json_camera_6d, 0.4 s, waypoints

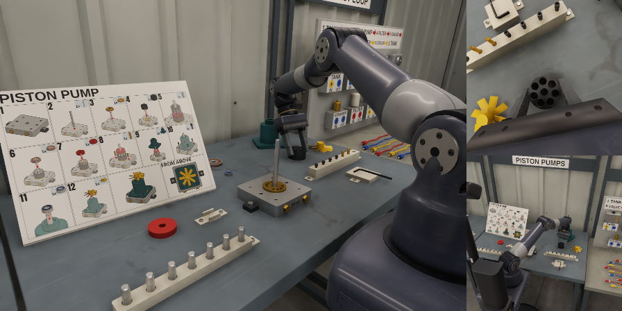R 218 -17 1003, 23 97 -7, -85 17 -49, 59. Base. Camera 352, 1 -94 -34
{"arm": {"position": [0.218, -0.017, 1.003], "rotation": [0.467, -0.174, -0.867, -0.854, 0.168, -0.493], "gripper": 0.059}, "base": [0.000, 0.000, 0.000]}

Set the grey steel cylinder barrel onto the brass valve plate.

{"arm": {"position": [0.214, -0.056, 0.979], "rotation": [0.467, -0.173, -0.867, -0.853, 0.169, -0.493], "gripper": 0.050}, "base": [0.000, 0.000, 0.000]}
